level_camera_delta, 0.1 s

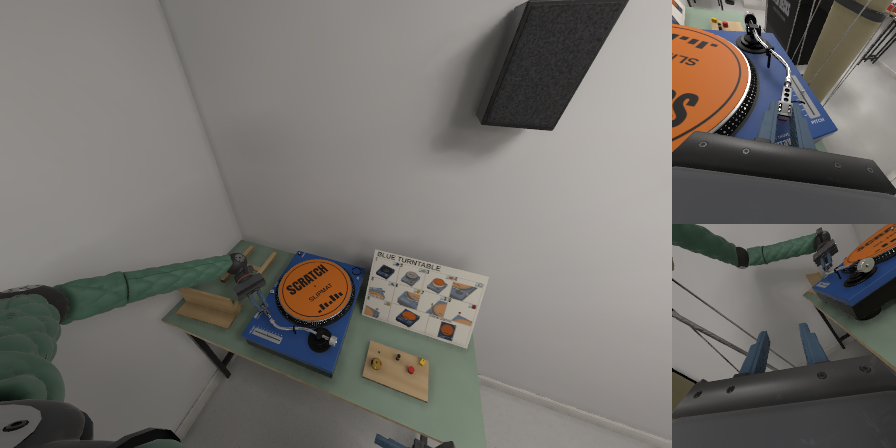R 97 723 70, -92 0 39, 35 43 83, 42. L -276 779 465, 61 42 -67, -74 0 -67, 18. Base. Head 9 39. Camera 926, 0 63 78, 100 0 0

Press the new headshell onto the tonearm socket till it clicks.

R500500500500500500500 L504504495500500500483 B500500500 E499500
